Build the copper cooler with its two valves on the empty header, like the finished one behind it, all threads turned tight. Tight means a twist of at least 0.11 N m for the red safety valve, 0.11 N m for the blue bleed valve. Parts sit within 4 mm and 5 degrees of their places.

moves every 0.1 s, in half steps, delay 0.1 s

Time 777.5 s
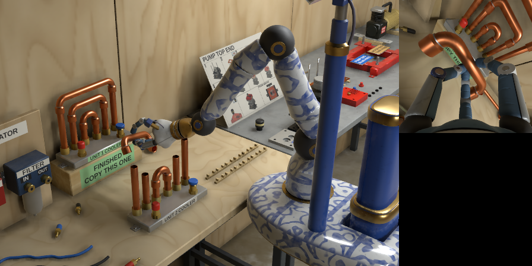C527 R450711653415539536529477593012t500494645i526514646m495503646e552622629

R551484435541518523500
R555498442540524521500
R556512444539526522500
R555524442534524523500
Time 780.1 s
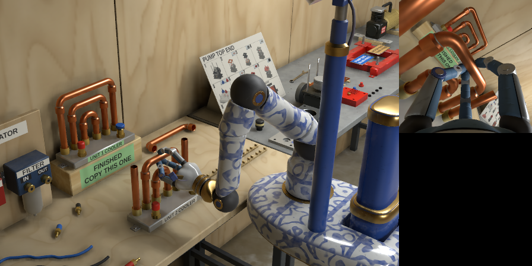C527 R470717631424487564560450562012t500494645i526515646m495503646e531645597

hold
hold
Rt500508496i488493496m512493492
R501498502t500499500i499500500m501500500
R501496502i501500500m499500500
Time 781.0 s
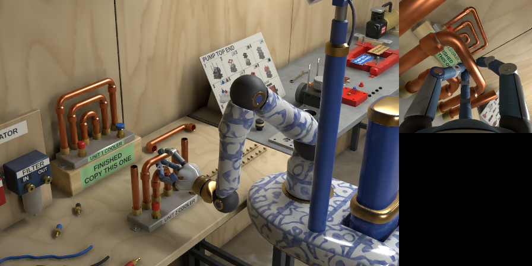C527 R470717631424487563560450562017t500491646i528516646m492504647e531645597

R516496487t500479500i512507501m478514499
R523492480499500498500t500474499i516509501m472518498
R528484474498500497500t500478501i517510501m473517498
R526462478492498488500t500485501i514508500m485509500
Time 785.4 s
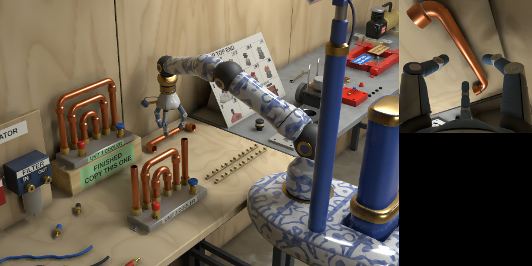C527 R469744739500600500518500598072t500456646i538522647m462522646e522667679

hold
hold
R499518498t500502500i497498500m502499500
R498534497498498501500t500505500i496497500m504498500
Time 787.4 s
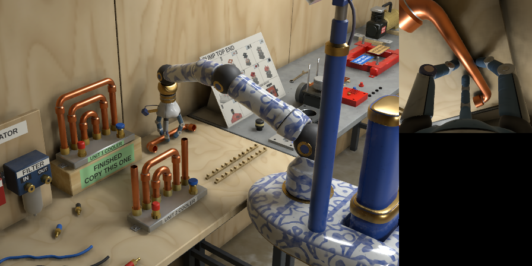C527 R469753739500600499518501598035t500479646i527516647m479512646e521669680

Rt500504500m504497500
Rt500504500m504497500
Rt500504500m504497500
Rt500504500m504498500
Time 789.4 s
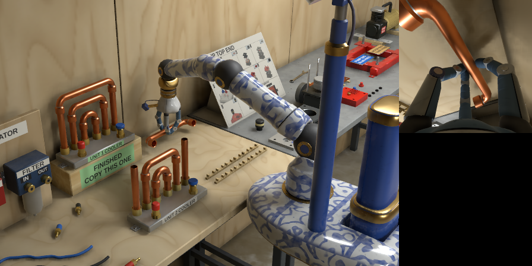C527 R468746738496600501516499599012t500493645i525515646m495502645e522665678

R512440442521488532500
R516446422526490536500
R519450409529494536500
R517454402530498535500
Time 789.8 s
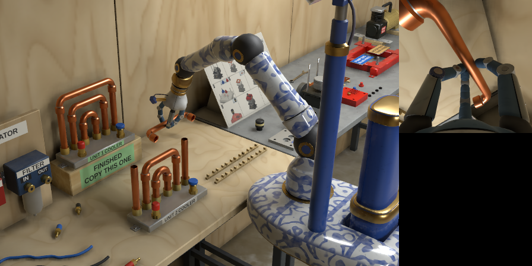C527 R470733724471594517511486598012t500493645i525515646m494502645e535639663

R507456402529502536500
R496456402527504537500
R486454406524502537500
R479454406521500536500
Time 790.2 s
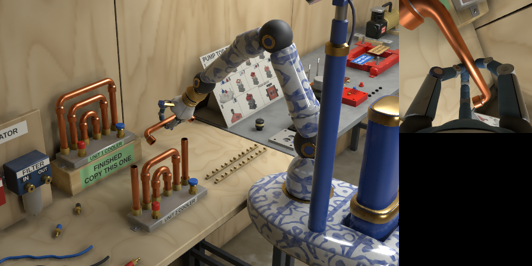C527 R470722703446576537519468593012t500493645i524515646m494502645e553623646

R477454410521500536500
R477454410523498535500
R481454409524496532500
R485454407524496532500
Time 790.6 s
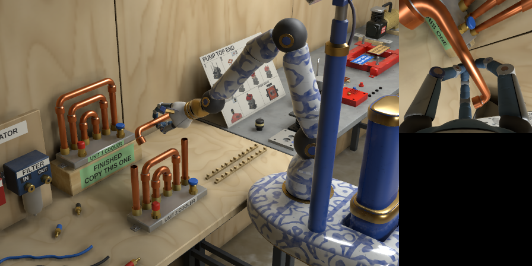C527 R465712683429551548528459587012t500493645i524515646m494502645e561619637

R490454404524498532500
R495458405525500531500
R502464405526504528500
R507470402524506530500
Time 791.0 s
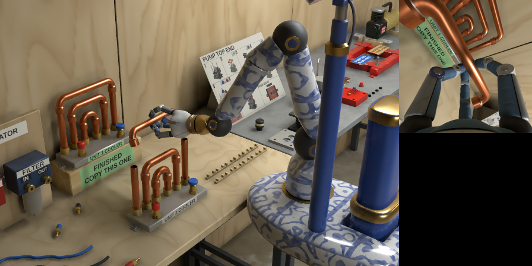C527 R463701662419523554538451578012t500493645i524515646m494502645e561619631

R512482399521508529500
R518492400520510527500
R523502404516512525500
R523508415513512523500
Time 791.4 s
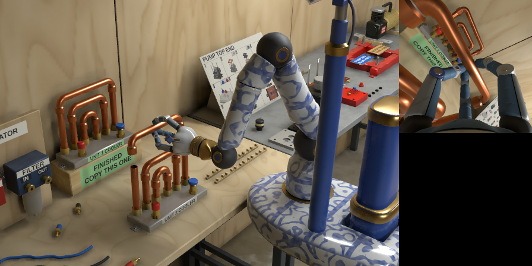C527 R467697640421497561553448567012t500493645i524515646m494502645e549624621

R514508452507508514500
R503504486
hold
hold
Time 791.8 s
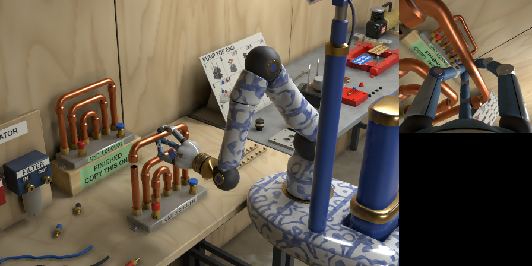C527 R470698631424488564561450562012t500493645i524515646m494502645e541630612

hold
hold
Ri478485488
R499498503
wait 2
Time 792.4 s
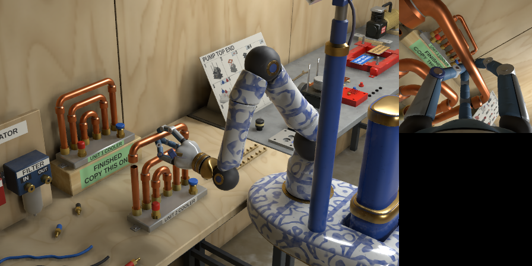C527 R470698631424488564561450562012t500493645i524515646m494502645e541631612

R500500500
hold
R502502499502498499500
R502506499505496497500
R502510499507498496500
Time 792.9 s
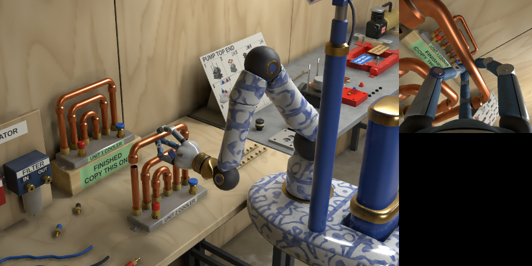C527 R470699631424488563560449562012t500493645i524515646m494502645e540631612

R502512499
R502514499
R501516502
R501516502
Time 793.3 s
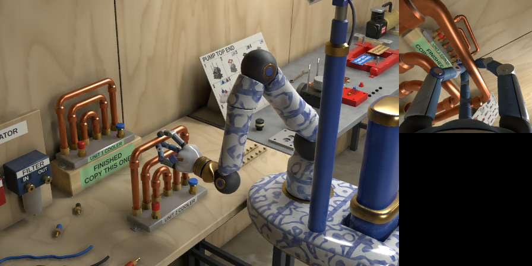C527 R470702631423488563559447561012t500493645i524515646m494502645e538633611

R500516500
R500516500
R500512500
R500508500
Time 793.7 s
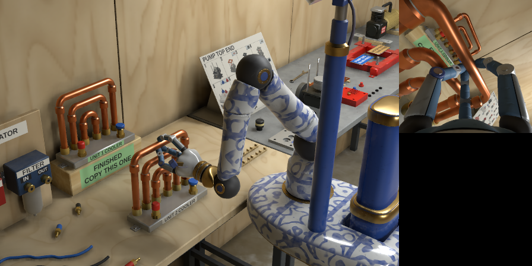C527 R470706631423488563559447561012t500493645i524515646m494502645e535635609

hold
R500500500499500498500
hold
hold
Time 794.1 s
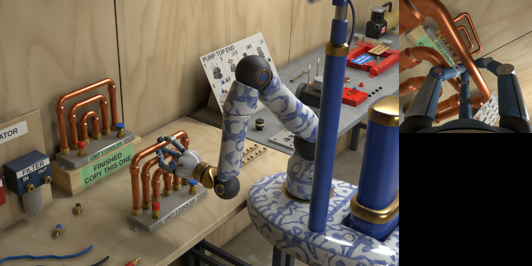C527 R470706631423488563558447561012t500493645i524515646m494502645e534636609

Rt500508496i488492496m511494493
Rt500501500i499500500m501500500
R500498500t500499500i501500500m499500500
R500496500t500499500i501500500m499501500
Rt500498499i501500499m499501499
R501496502t500498499i502501499m498502499
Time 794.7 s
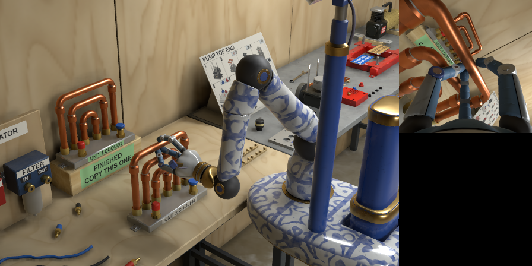C527 R470706631423488563558447561017t500490646i527516647m492502646e535635609

R501496502t500486500i508505500m488508500
R500496500t500479500i509505500m481514500
R500496500t500478501i506504501m480515500
Rt500491501i502501500m485511500
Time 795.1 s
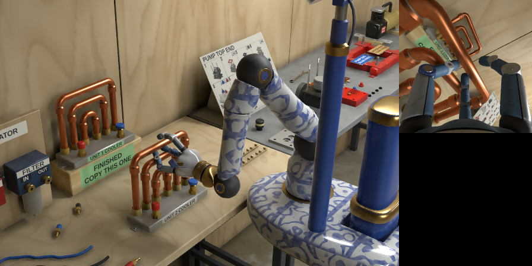C527 R470705631423488563558447561042t500475645i533520646m481511645e535635609

Rt500500501i499499500m490507500
R500500500i496497500m499500501
Rt500503500i491495500m501498501
Ri491495500
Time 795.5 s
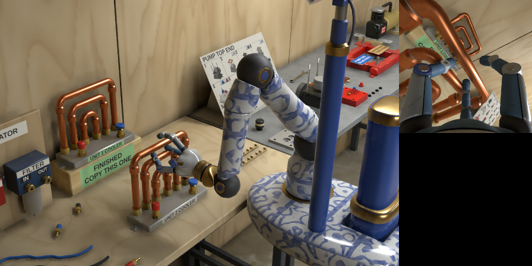C527 R470705631423488563558447561052t500471646i532519646m470519646e535635609

Rt500501500i496498500m502497500
Ri497498500m503497500
Ri498499500
R502498499i499500500m501499500
Rt500508498i490494497m509495497
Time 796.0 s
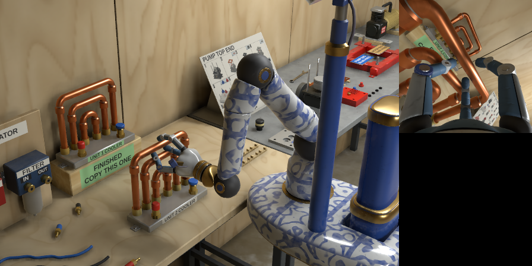C527 R470705631423488563558447561043t500472646i525515646m474515646e535635609

R500500500t500515495i483490492m517490493
Rt500515494i481489491m518490492
Rt500493502i504502502m495503503
Rt500488504i505502503m490508506
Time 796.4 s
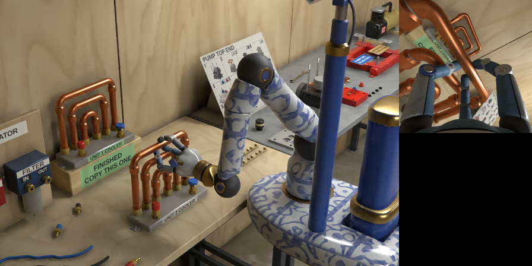C527 R470705631423488563558447561023t500482643i520512645m484507642e535635609

Rt500486504i506502502m487510506
Rt500495502m494505503
Rt500501500i501500500m497502501
Ri499500500m499500500
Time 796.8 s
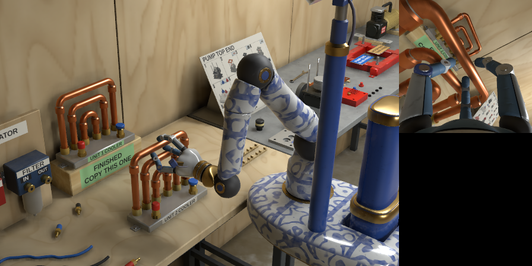C527 R470705631423488563558447561044t500469647i526514647m474515648e535635609

Ri498500499m500500499
Rt500500499i499500500
R507498496t500494500i505503500m494503499
R517498486t500488500i510506500m488506499
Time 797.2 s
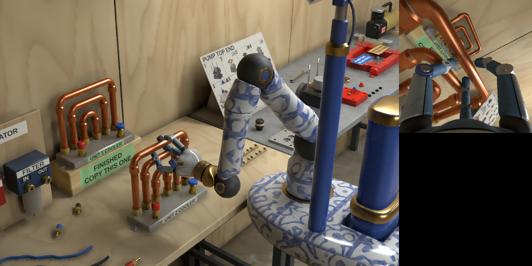C527 R470705631423488563558447561041t500472647i524514647m474515647e535635609

R526496478t500484500i514508499m486507499
R530494473t500485500i513507500m488506500
R540490466i509505500m493504500
R549486458
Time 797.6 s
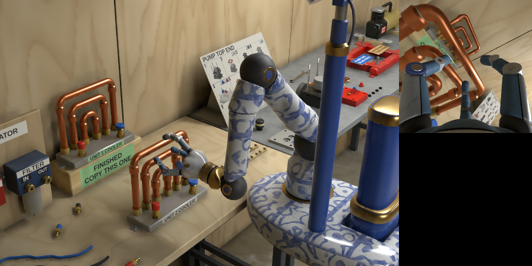C527 R475704626423488563558447561071t500457647i537521647m462522646e538634607

R555480452
R560476449
R561476448e546486475
R561476448e554486469
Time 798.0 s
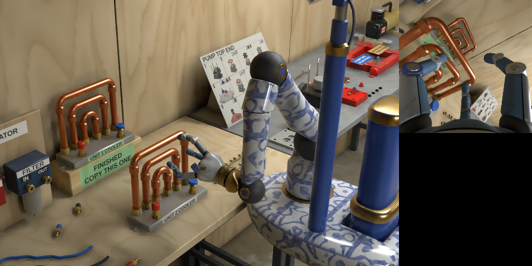C527 R487700616423489563558446562080t500452647i541524647m459524646e545631604

R544482461e541490478
hold
R500498500
hold
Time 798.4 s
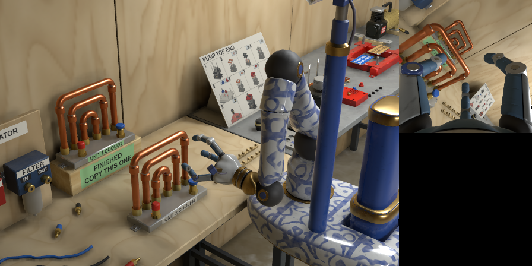C527 R496697608423488563558446561080t500452647i541524647m458524646e553629599

hold
hold
R500500500
hold
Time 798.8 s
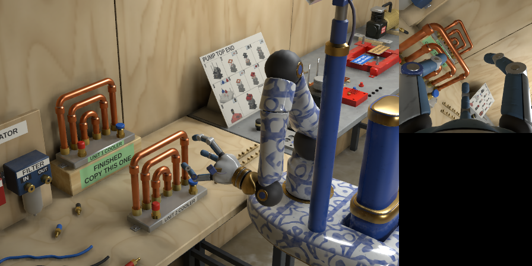C527 R496697609423488563558447561080t500452647i541524647m458524646e553629599

hold
hold
hold
hold
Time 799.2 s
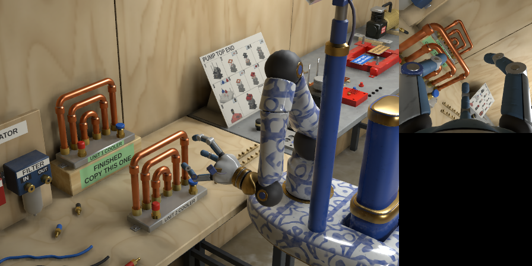C527 R496697609423488563558447561080t500452647i541524647m458524646e553629599

hold
hold
hold
hold
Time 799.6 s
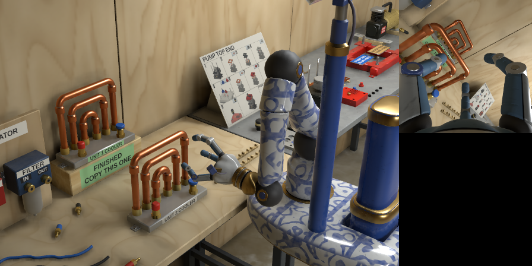C527 R496697609423488563558447561080t500452647i541524647m458524646e553629599

done
